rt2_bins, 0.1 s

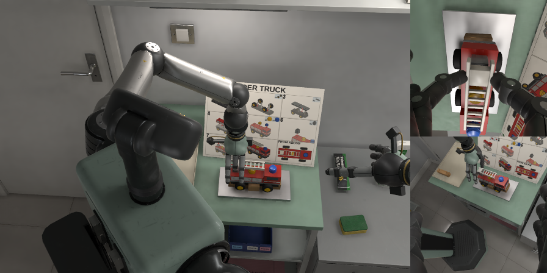R 549 -108 512, -9 78 -61, 97 -8 -24, 126, tips 0 -75 145, 23 74 147, 0 74 147, -23 74 147. L 489 287 130, 1 -2 -100, 65 76 -1, 24, tips 0 22 145, 23 -78 145, 0 -20 146, -23 -78 145. Base. Camera -109 -486 1443, 34 54 -77, 83 -56 -3

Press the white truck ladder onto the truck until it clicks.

0 128 128 128 128 128 128 0 128 128 128 128 128 128 128 128 128 128 128 128 128 128 127 128 128 128 235 128 128 128 128 128 128 128 128 128 128 128 128 128 128 128
